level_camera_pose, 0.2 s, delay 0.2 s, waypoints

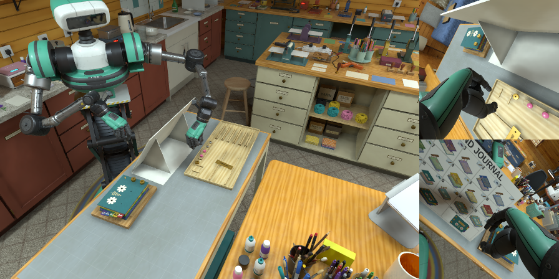R -401 773 1009, -1 100 -2, 96 1 -29, 29, tips 15 25 124, 23 69 125, 6 69 125, -10 41 66, -22 39 60. L -54 830 1024, 19 98 3, 79 -17 59, 16, tips 15 -25 124, 15 -68 125, 6 -44 75, -10 -40 66, -22 -39 60. Base. Camera 977, 1 61 79, 100 -1 0
R400693502499600498596501471029t500500500i500500500m500500500r500500500l500500500 L487707506519598503579483559016t500500500i500500500m500500500r500500500l500500500 B500500500

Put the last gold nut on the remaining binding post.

R400693502499600499596501471029m500501500l501499499 L488729512502600501580498560016m500500499r501500500
